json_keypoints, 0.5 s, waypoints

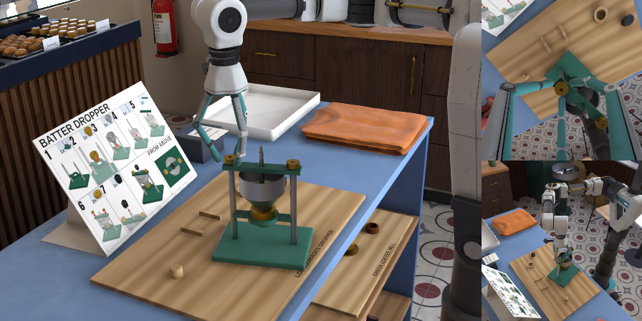R 518 50 229, 0 0 -100, -78 -62 0, 36, tips 0 -24 199, 21 12 200, -21 12 200. Base. Camera -232 905 765, 58 -69 -43, -78 -63 -5
{"arm": {"points": [518.5, 49.6, 348.7, 540.3, 67.3, 228.7, 496.3, 32.3, 228.7], "thumb": [0.0, -24.3, 199.2], "index": [21.4, 12.4, 199.8], "middle": [-21.3, 12.1, 199.8]}, "base": [0.0, 0.0, 0.000]}

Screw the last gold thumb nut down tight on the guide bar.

{"arm": {"points": [518.7, 49.4, 348.5, 508.8, 75.6, 228.5, 527.8, 22.9, 228.5], "thumb": [0.0, -23.8, 199.2], "index": [21.3, 12.4, 199.8], "middle": [-21.1, 12.1, 199.9]}, "base": [-0.1, -0.1, 0.000]}
